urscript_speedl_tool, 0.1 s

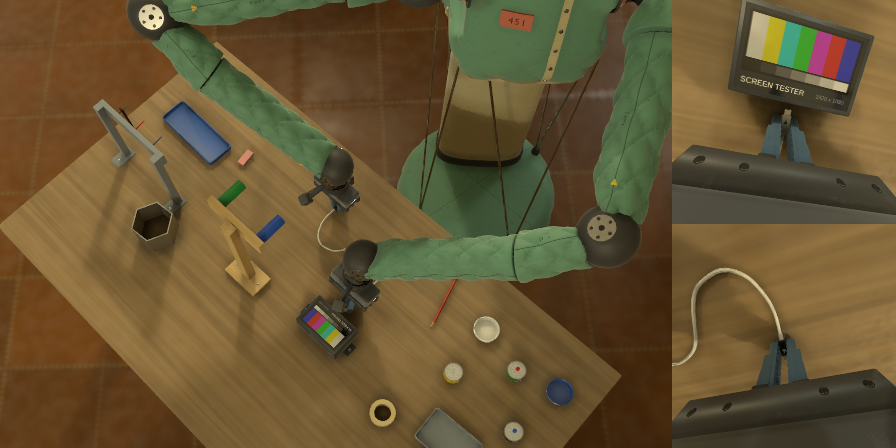R -72 1773 804, 0 100 0, -71 0 70, 10. L -48 1766 541, -18 97 -18, -73 0 69, 10. Camera 1787, -4 92 39, 100 4 0

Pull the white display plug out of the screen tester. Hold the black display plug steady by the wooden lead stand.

speedl(in_tool([-0.004, 0.000, -0.002, 0.00, 0.00, 0.00]), a=5) # right
rq_move(254) # right
speedl(in_tool([-0.053, -0.001, -0.019, 0.00, 0.00, 0.00]), a=5) # left
rq_move(255) # left
